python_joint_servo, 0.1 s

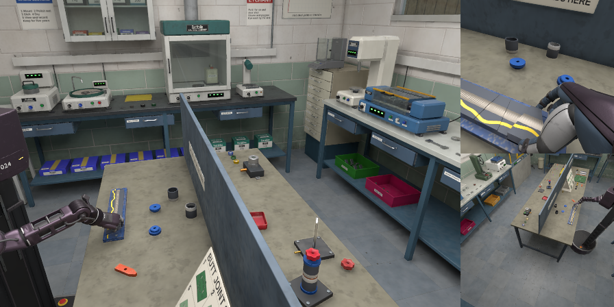R joints 25 15 -56 97 38 -56 35, 396 118 35, -31 41 -86, 86 51 -7, 32, tips 13 9 104, 13 70 105, 5 38 53, -9 36 47, -18 35 42. Torso joints 784. Base. Camera 1141 -777 812, -25 88 -40, 96 27 -1
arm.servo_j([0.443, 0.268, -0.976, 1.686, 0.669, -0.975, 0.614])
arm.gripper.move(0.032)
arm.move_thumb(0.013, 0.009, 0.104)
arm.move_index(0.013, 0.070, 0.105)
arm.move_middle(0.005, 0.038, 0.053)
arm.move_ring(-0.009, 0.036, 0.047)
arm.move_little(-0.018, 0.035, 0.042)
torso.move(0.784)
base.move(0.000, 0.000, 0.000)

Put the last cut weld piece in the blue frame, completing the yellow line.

arm.servo_j([0.439, 0.268, -0.977, 1.685, 0.659, -0.962, 0.610])
arm.gripper.move(0.017)
arm.move_thumb(0.015, 0.030, 0.101)
arm.move_index(0.014, 0.049, 0.102)
arm.move_ring(-0.009, 0.035, 0.047)
